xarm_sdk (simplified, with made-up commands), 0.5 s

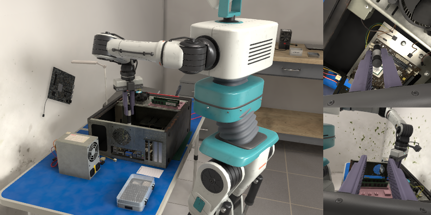R 448 -223 353, -23 97 1, 97 23 0, 42. L 494 122 154, 0 0 -100, -39 -92 0, 17. Base. Camera -555 1032 739, 63 -68 -38, -73 -68 1
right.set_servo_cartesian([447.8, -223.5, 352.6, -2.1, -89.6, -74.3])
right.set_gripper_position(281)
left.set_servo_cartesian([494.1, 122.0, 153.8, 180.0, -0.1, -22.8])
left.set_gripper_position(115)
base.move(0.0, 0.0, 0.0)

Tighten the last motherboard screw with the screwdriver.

right.set_servo_cartesian([447.9, -223.4, 352.6, -3.1, -89.6, -73.4])
left.set_servo_cartesian([493.3, 121.4, 152.6, 180.0, -0.1, -82.6])
left.set_gripper_position(1)
base.move(-0.1, 0.0, 0.0)
